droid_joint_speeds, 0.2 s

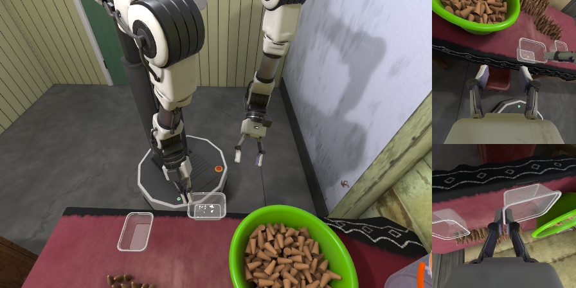R joints 80 -6 103 13 51 41, 445 -238 97, 47 -11 -88, 65 72 26, 4. L joints 82 -19 91 148 -57 12, 503 -24 158, 45 -65 -61, -65 -71 28, 60. Torso joints 794. Camera 764 -406 712, -51 46 -72, 68 74 -1

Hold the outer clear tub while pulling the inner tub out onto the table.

[0.03, 0.53, -0.27, -0.40, -0.27, -0.20, 1.00, 0.06, 0.02, 0.14, 0.00, -0.08, -0.03, 0.37, 0.000]
